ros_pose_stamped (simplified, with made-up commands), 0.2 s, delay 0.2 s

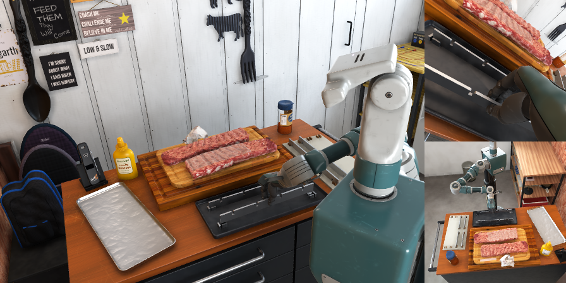R 437 -233 50, 11 3 -99, 88 -46 9, 0, tips 14 38 125, 25 52 126, 5 53 126, -10 43 56, -22 42 51. Base. Camera -113 578 826, 61 -63 -48, -74 -67 -8
pose: {position: {x: 0.4368, y: -0.2325, z: 0.0504}, orientation: {x: 0.853, y: 0.519, z: 0.054, w: 0.017}}
gripper: {position: 0.0000}
thumb: {thumb_x: 0.0144, thumb_y: 0.0383, thumb_z: 0.1252}
index: {index_x: 0.0248, index_y: 0.0525, index_z: 0.1258}
middle: {middle_x: 0.0050, middle_y: 0.0534, middle_z: 0.1262}
ring: {ring_x: -0.0098, ring_y: 0.0428, ring_z: 0.0555}
little: {little_x: -0.0217, little_y: 0.0417, little_z: 0.0506}
base: {forward: 0.0000, left: 0.0000, turn_left: 0.000}

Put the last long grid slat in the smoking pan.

pose: {position: {x: 0.4379, y: -0.2329, z: 0.0370}, orientation: {x: 0.853, y: 0.519, z: 0.048, w: 0.017}}
gripper: {position: 0.0006}
thumb: {thumb_x: 0.0166, thumb_y: 0.0579, thumb_z: 0.1175}
index: {index_x: 0.0217, index_y: 0.0422, index_z: 0.1217}
middle: {middle_x: 0.0050, middle_y: 0.0435, middle_z: 0.1213}
ring: {ring_x: -0.0100, ring_y: 0.0426, ring_z: 0.0556}
little: {little_x: -0.0211, little_y: 0.0413, little_z: 0.0515}
base: {forward: 0.0001, left: 0.0001, turn_left: 0.000}
